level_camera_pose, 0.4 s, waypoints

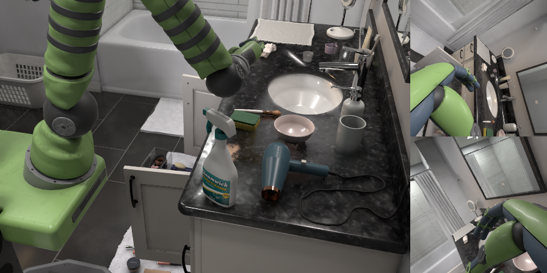R 71 462 1036, -27 40 87, 88 -25 39, 71, tips 15 -7 145, 23 79 144, 6 79 144. L -428 445 1430, 91 13 -39, -32 -36 -87, 118, tips 15 27 141, 23 -110 144, 6 -110 144. Camera 1678, 0 58 82, 100 -1 0
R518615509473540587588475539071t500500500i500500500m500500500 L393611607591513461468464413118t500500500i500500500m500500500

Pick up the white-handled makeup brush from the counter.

R529624528476562575574461556047t500515501i500489500m500488500
